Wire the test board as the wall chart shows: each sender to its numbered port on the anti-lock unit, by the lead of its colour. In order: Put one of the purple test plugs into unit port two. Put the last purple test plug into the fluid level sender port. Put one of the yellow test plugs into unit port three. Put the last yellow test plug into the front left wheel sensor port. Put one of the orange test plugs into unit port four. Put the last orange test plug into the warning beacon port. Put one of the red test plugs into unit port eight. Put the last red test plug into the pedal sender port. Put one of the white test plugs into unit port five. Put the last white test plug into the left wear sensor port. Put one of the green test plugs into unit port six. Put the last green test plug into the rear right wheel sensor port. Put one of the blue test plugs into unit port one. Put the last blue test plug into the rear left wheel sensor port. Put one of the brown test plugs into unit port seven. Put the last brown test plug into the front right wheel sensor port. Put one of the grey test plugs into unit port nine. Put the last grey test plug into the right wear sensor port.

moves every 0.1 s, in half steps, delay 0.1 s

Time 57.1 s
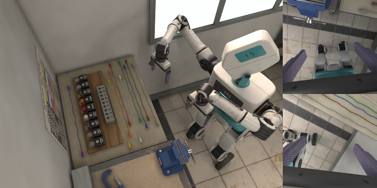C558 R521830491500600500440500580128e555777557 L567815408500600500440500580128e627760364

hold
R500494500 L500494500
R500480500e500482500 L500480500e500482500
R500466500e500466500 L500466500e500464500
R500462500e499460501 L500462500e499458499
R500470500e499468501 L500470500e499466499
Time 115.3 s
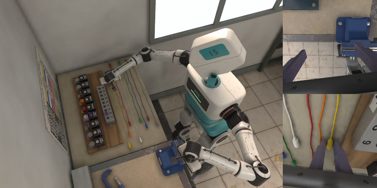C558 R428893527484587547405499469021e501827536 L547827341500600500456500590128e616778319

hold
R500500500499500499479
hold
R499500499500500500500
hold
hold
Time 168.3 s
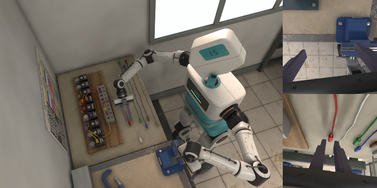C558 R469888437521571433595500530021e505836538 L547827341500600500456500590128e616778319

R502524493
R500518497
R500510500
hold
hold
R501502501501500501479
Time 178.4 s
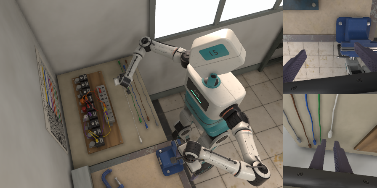C558 R452880527480571568404500471021e501810544 L547827341500600500456500590128e616778319

hold
hold
R499500504
R494510520
R490522532
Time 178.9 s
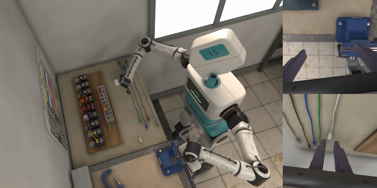C558 R451881529480571568404501471021e501811545 L547827341500600500456500590128e616778319

R488532539
R488534539500500503500
R491532528
R494528517
R497522508
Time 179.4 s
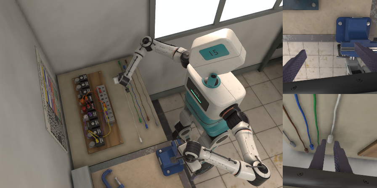C558 R448890537479570568404500471021e503813547 L547827341500600500456500590128e616778319

R500518503
hold
hold
R499500499
hold
R500500500500500500479
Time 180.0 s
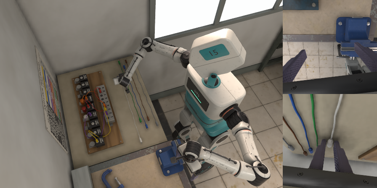C558 R448892538479570568404499471021e503813547 L547827341500600500456500590128e616778319

hold
hold
hold
R501496499
R501474496497502500500
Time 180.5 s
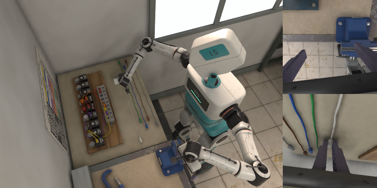C558 R448892538479570568404499471013e503813547 L547827341500600500456500590128e616778319

R502446490494504503500
R503422489486512508500
R503410486473522515500
R498408477464530518500
R492414466460532519500
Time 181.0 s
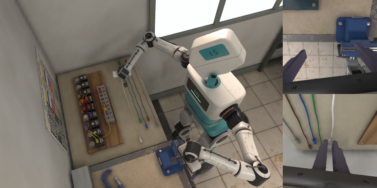C558 R449871534481581556402485487013e508806554 L547827341500600500456500590128e616778319

R481428452459532521500
R471446439457534522500
R463462430457534522500e492484494
R460474427456534523500
R460478427456534523500
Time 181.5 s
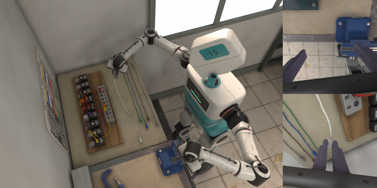C558 R441857517476593527410468528013e508802554 L547827341500600500456500590128e616778319

R460482427456534523500
R459482429457532525500
R460482427456532526500
R460480427454534525500
R459480426456534523500
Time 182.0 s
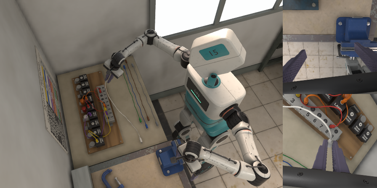C558 R430852497458591498433471568013e507803553 L547827341500600500456500590128e616778319

R457480422456532523500
R457486419456532523500
R457502419456532523500
R460528424460530522500
R473566449469524516500e495528489
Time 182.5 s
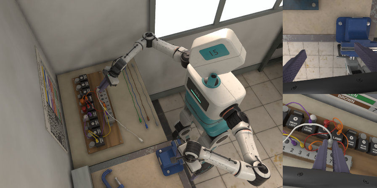C558 R418852475437575481463492592013e504808549 L547827341500600500456500590128e616778319

R489596474479516512500e503532497
R507594496489508508500e510528507
R521576505
R530546510
R532524513
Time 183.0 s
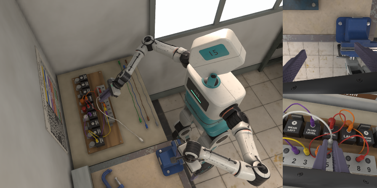C558 R420872473431569478470500595013e506814551 L547827341500600500456500590128e616778319

R520508509
R508504503
hold
R500500500
hold
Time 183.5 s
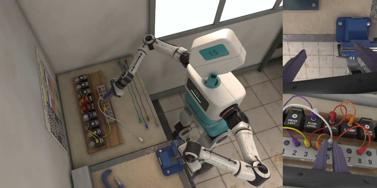C558 R423873474431569478470500595013e507814552 L547827341500600500456500590128e616778319

R500496500
R499490501501498499500
R494488500
R487488498
R482494495
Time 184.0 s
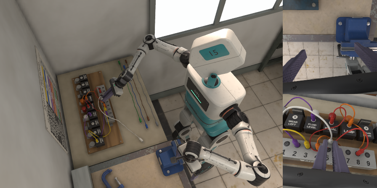C558 R422871474432570478469500595013e507813552 L547827341500600500456500590128e616778319

R482504498
R487514498
R494520500
R503518500
R513510507
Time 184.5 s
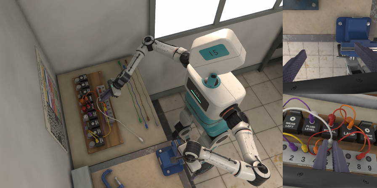C558 R419874473432570478469500595013e506815550 L547827341500600500456500590128e616778319

R522504514
R532500519
R535498522
R534500520
R521502510
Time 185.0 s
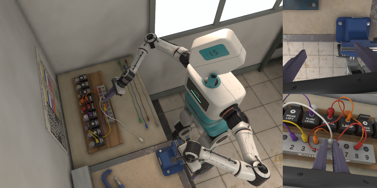C558 R427875478432570478469500595013e511813556 L547827341500600500456500590128e616778319

R499500496
R482500484
R475500477
R478498480
R486498488
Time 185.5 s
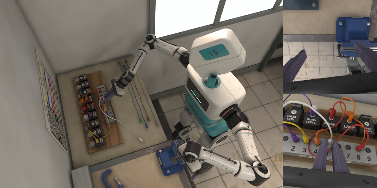C558 R424875475432570478469500595013e508814553 L547827341500600500456500590128e616778319

R493498496
hold
hold
hold
R501502499499500499500
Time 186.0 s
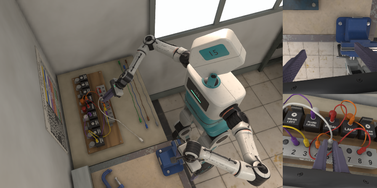C558 R423874474432570478469500595013e507815552 L547827341500600500456500590128e616778319

R501504499
R500508500
R500512500
R500518500
R501522499
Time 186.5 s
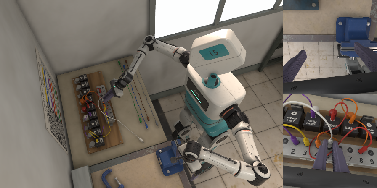C558 R423876474432570478469500595013e507815552 L547827341500600500456500590128e616778319

R503528500501500499500
R504534501503500494500
R506540503503500492500
R507544502504500490500e492504489
R508538503e493502490
